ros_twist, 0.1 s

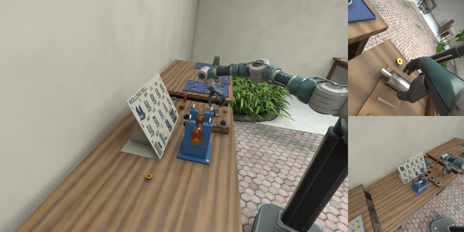R -196 -663 822, 13 7 -99, -49 87 -1, 52, tips 15 13 125, 24 80 125, 6 81 125, -9 40 66, -21 39 59. Base. Camera 944 -334 1362, -76 -42 -49, -52 85 8

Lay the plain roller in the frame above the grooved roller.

twist: {linear: {x: 0.005, y: -0.002, z: -0.070}, angular: {x: 0.00, y: 0.00, z: 0.00}}
gripper: {position: 0.052}
thumb: {thumb_x: 0.000, thumb_y: 0.000, thumb_z: 0.000}
index: {index_x: 0.000, index_y: 0.000, index_z: 0.000}
middle: {middle_x: 0.000, middle_y: 0.000, middle_z: 0.000}
ring: {ring_x: 0.000, ring_y: 0.000, ring_z: 0.000}
little: {little_x: 0.000, little_y: 0.000, little_z: 0.000}
cmd_vel: {linear: {x: 0.000, y: 0.000}, angular: {z: 0.00}}
